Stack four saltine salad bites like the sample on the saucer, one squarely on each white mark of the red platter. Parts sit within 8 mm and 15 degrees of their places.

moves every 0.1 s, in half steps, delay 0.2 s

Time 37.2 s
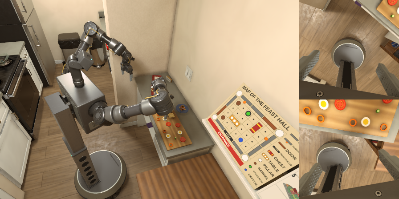C544 R534743465500600500564500423110e527655406 L465726553500600500564500423110e406631565

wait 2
R500502500e503498501 L500502500e504496503
Re505492502 Le507492505
Re508488503 Le511488508
Re511486504 Le513484509
Re512484506 Le516482510
Re512482506 Le517480512
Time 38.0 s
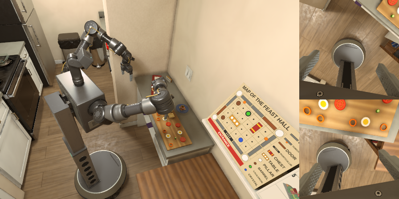C544 R534743465500600500564500423110e528654406 L465727553500600500564500423110e407630566

Re512482507 Le517480512
Re512482507 Le519480511
Re512484507 Le519482511
Re510484506 Le516484510
Re507484505 L500500500e514486506
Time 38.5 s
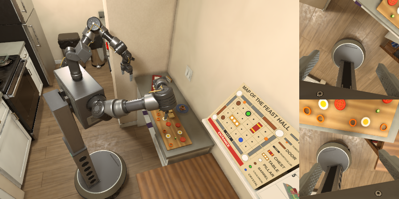C544 R534743465500600500564500423110e531649408 L466727553500600500564500423110e411624569

R499498498e507488505 L500498500e512488506
Re505492502 Le509490505
hold
hold
hold
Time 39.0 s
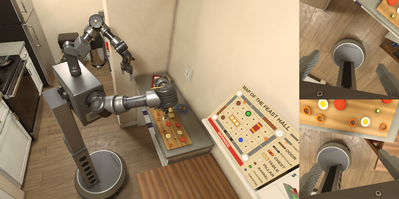C544 R534743464500600500564500423110e534646409 L466726553500600500564500423110e415621571

hold
hold
B501500498
B503500492
B506500482
B509500471
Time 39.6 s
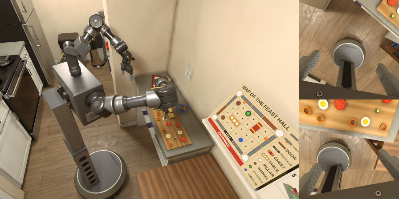C544 R534743464500600500564500423110e534646409 L466726553500600500564500423110e415621571

B513500461
L505500497 B516499451
R503500496 B519499442
L503500496 B521499436
B523498430
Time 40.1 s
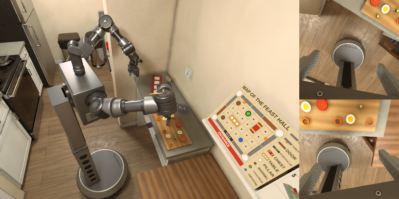C544 R538743451500600500554500416110e531646396 L481726547500600500555500416110e433621570

B524498426
R499500498 B526498422
B527498422
B527498419
B526498420
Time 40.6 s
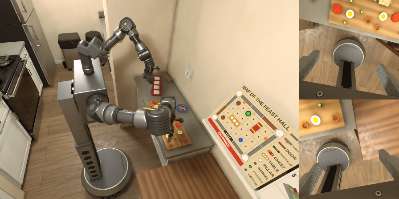C544 R542743419500600500531500405110e521646368 L511726527500600500531500405110e471621562

B525498423
B525498426
L497498499 B523498433
B520498439
B517499448
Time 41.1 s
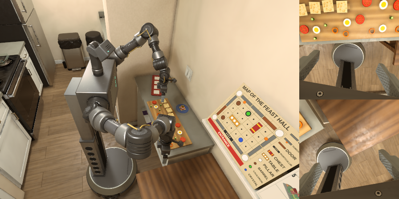C544 R535743381500600500499500400110e501646341 L540726493500600500499500400110e510621541

B515499456
R497498504 B512499464
L498498505 B508499474
B504499486
R500498504 L498500505
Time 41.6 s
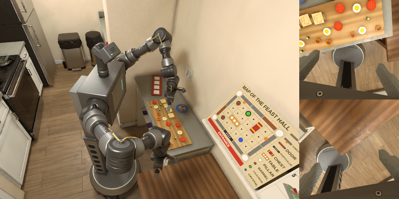C544 R527743363500600500483500401110e485646328 L550726472500600500483500401110e531621523

hold
hold
hold
hold
L503504501500490500460 B500500500
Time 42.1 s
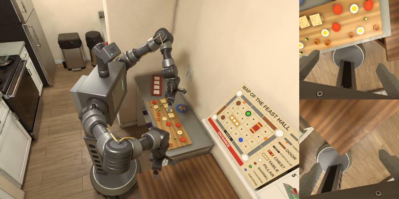C544 R526743361500600500481500402110e483646327 L551726470500600500481500402110e533621520

L504510509500480500460
L506518517500470500460
L507526523500464500500
L510536526500462500464
L512544530500462500500e529538524
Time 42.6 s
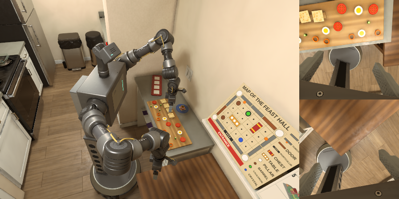C544 R526743361500600500481500402110e483646327 L552729472500600500497500400089e535623522

L512546530500462500500e533548531
L512546530500462500500e531550532
L512546530500462500500e532556534
L513546532500462500500e529556533
L511546532500460500500e525556533
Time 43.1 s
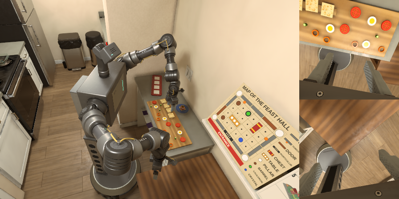C544 R526743361500600500481500402110e483646327 L555740479499600500528500404060e542633529

L512546530499460498500e523560533
L511546528499462498500e519556531
L512546530500462500500
L513546532502462499500
L512546530502462499500
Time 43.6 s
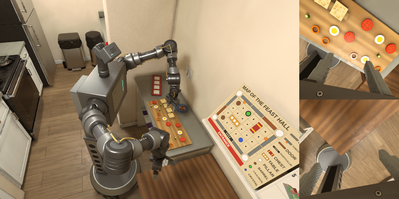C544 R526743361500600500481500402110e483646327 L558752487500600500560500420060e548648538

L511546528500462500500
L512546530500462500500
L512546530500462500500e507552532
L512546530499462498500e506560535
L512546530499460498500
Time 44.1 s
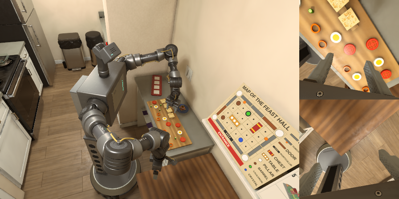C544 R526743361500600500481500402110e483646327 L561764494499600500584501446060e551658543

L512546530500462500500
L512546530500462500500
L511546528500462500500
L512546530500462500500
L512546530500462500500
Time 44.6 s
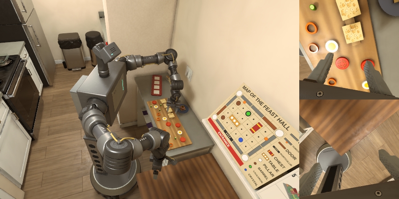C544 R526743361500600500481500402110e483646327 L565778503500600500598500482060e552671550

L510544526499462498500
L509542522499462498500
L505534515500466500500
L504524509500472500500
L503512505500484500500
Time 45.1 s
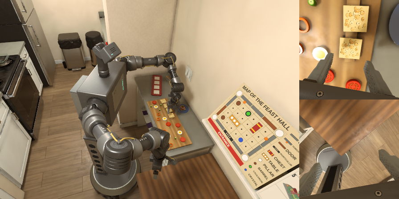C544 R526743361500600500481500402110e483646327 L567789510500600500599500517060e551681555

hold
hold
L497500504
L495502507
L495518507
L496534506
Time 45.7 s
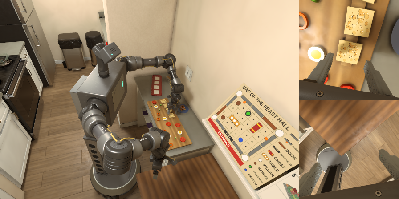C544 R526743361500600500481500402110e483646327 L568792511499600500597501526060e550684556

L497536504e496536502
L498528501501500497497e495534504
L500518500e498520501
L500508500500500500500
L500502500500500500497
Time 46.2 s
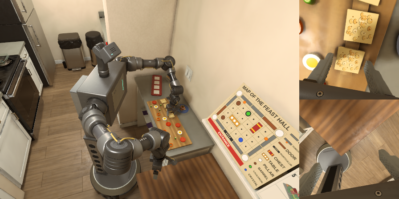C544 R526743361500600500481500402110e483646327 L567798512500600500597500526060e550691557

hold
L500500500500500500497
L500500500
L500500500500500500497
hold
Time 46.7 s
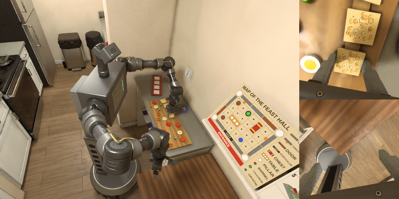C544 R526743361500600500481500402110e482646327 L567800512500600500597500526051e550692557

hold
L500486500
L498472505500498500500
L495468527500492500496
L488472553500484500509
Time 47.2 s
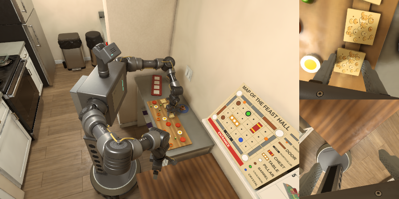C544 R526743361500600500481500402110e482646327 L567799512500600500597500526050e550691557

L484480581498478501500
L481486600498476501500
L480494610500474500500
L479498608500474500500
L479500608501474502500e445492580
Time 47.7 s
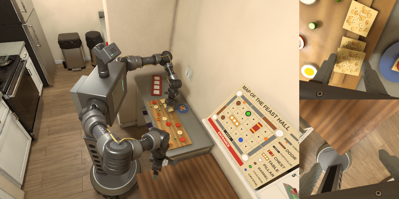C544 R526743361500600500481500402110e482646327 L565793525500600500593500538050e544686573

L480500605501476502500
L479500608502474499500e433502577
L479500608502474499500e430508571
L479500608500476500500
L479500608500476500500
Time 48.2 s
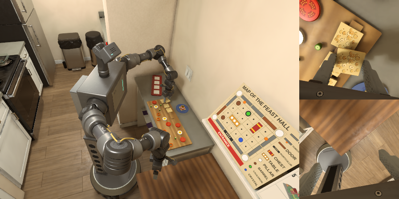C544 R526743361500600500481500402110e483646327 L559792556500600500580500560050e528686594

L479500608500474500500
L480500605500474500500
L480500607500474500500
L480500607502476499500
L479500608502476499500
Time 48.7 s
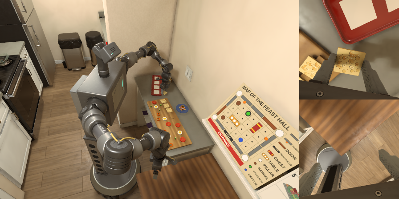C544 R526743361500600500481500402110e483646327 L553792584500600499564500577050e511686609

L479500608500474500500
L479498608500474500500
L480498605502476499500
L479500608503474501500
L480500607500474500500
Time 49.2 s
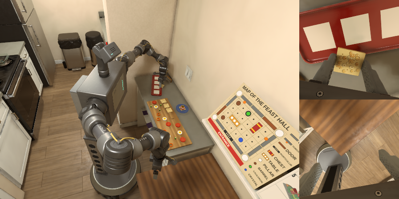C544 R526743361500600500481500402110e483646327 L548792612500600499545501589050e499686615

L480502607500476500500
L480506607502476499500
L481512598502474499500
L482514591502474499500
L487516575501478502500
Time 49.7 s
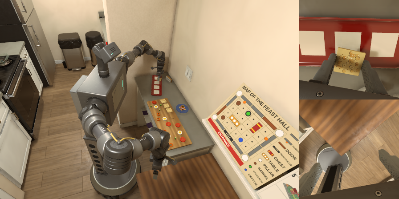C544 R526743361500600500481500402110e483646327 L543792638500600499526501597050e497688616

L491516555501482502500
L496510529502490499500
hold
hold
hold
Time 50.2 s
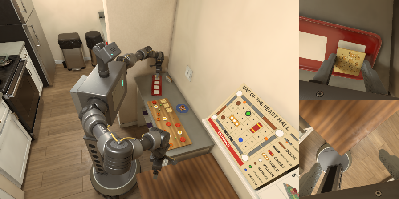C544 R526743361500600500481500402110e483646327 L539796658500600500506500600050e505697610

hold
hold
L499516498
L496530497
L497532499
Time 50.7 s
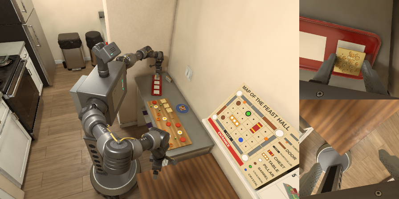C544 R526743361500600500481500402110e483646327 L539796658500600500506500600050e505697611

L498524501500498500500
L500514500
L500506500500500500510
L500502500500500500508
hold
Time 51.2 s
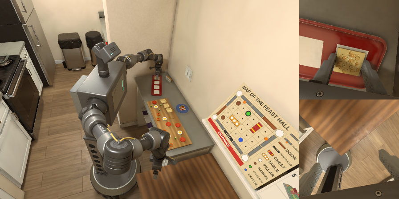C544 R526743361500600500481500402110e483646327 L539803658500600500505500600050e506702609

L500500500
hold
hold
hold
hold
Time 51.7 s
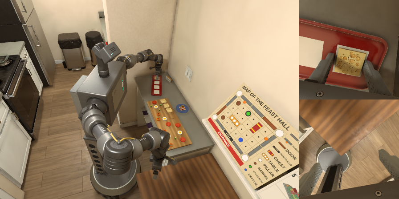C544 R526743361500600500481500402110e483646327 L539803658500600500505500600058e506703608

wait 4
L500478500
L500458496500502500500
L503452474500510500500
L508460443500518500503
L516468413500524500500
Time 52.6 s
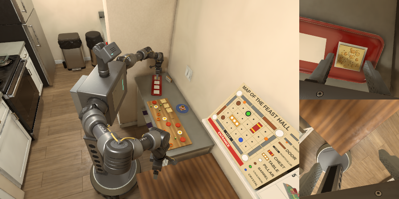C544 R526743361500600500481500402110e483646327 L539798657500600500506500600058e505698610

L520478395500528500500
L522488385498528501500
L522496385498528501500
L523500387498528501500
L521502386498528501500
